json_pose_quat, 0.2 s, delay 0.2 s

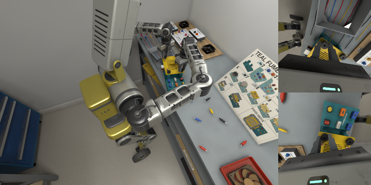R 491 24 954, 0 0 -100, -100 0 0, 24. L 475 200 955, 0 0 -100, 100 -1 0, 24. Base. Camera -1 -421 1640, 18 53 -83, 88 -47 -10
{"right": {"position": [0.491, 0.024, 0.954], "rotation": [0.000, -0.706, 0.708, 0.001], "gripper": 0.024}, "left": {"position": [0.475, 0.200, 0.955], "rotation": [0.001, 0.710, 0.704, 0.001], "gripper": 0.024}, "base": [0.000, 0.000, 0.000]}

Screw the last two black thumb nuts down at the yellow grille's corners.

{"right": {"rotation": [0.001, -0.341, 0.940, 0.001], "gripper": 0.000}, "left": {"position": [0.475, 0.200, 0.954], "rotation": [0.001, 0.942, 0.337, 0.000], "gripper": 0.000}}
